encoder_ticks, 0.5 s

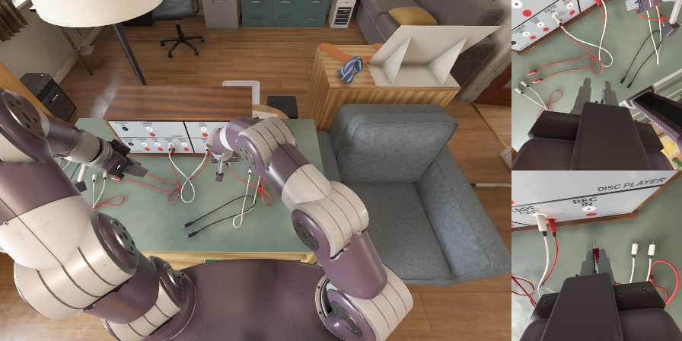R joints -36 52 18 67 -28 26 56, 561 111 72, 37 2 -93, 7 -100 0, 11. L joints 37 10 17 111 35 41 -104, 414 340 235, 29 -24 -92, -65 -76 -1, 23. Torso joints 716. Base. Head 0 55. Camera 40 2 783, 56 0 -83, 0 -100 0
1636,2638,2253,2811,1733,2349,2680,11,2472,2157,2239,3317,2445,2520,861,23,716,0,0,2048,2047,2674

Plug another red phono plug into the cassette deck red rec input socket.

1648,2745,2214,2691,1714,2389,2712,0,2472,2156,2239,3317,2446,2520,860,23,716,0,0,2048,2048,2674
